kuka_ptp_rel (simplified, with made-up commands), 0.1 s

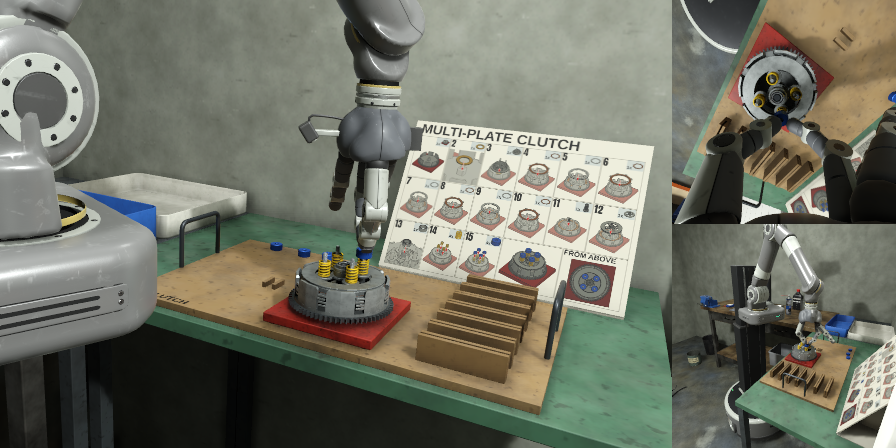R joints -13 19 -10 117 -8 51 -68, 522 30 135, 0 0 -100, 58 81 0, 6, tips 0 -16 176, 30 125 157, 0 13 178, -30 124 157. Torso joints 782. Camera -69 -545 360, 66 71 -25, 74 -66 7

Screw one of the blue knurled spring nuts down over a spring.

PTP_REL {A1 2.11, A2 -0.15, A3 2.46, A4 0.13, A5 -1.15, A6 -0.12, A7 -10.45}
GRIP(5.9)
